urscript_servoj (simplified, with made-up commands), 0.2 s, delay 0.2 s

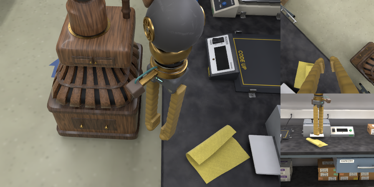R joints -25 24 95 -1 62 62, 775 347 1016, 0 -1 -100, -59 -81 1, 19. Camera 1150 318 1628, -61 -3 -79, -6 100 0
servoj([-0.4361, 0.4166, 1.6550, -0.0147, 1.0772, 1.0750])
rq_move(220)

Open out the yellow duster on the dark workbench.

servoj([-0.5323, 0.4892, 1.5555, -0.0056, 1.0949, 1.3476])
